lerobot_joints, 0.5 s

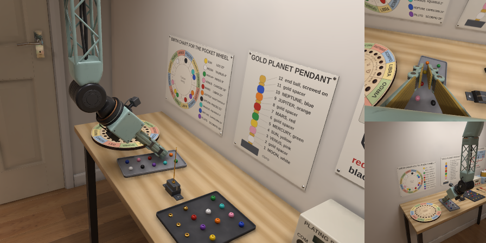R joints -23 52 127 -156 45 -1, 817 226 35, 71 -1 -70, -1 -100 0, 12. Torso joints 153. Base. Camera 346 -568 564, 52 75 -41, 84 -54 8
{"j1.pos": -22.7, "j2.pos": 52.3, "j3.pos": 126.9, "j4.pos": -156.5, "j5.pos": 44.5, "j6.pos": -0.6, "grip.pos": 7, "t1.pos": 153.3, "forward.pos": 0.0, "left.pos": 0.0, "turn_left.pos": 0.0}

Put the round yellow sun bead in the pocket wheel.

{"j1.pos": -23.6, "j2.pos": 48.6, "j3.pos": 127.9, "j4.pos": -155.4, "j5.pos": 41.6, "j6.pos": -2.1, "grip.pos": 5, "t1.pos": 153.3, "forward.pos": 0.0, "left.pos": 0.0, "turn_left.pos": 0.0}
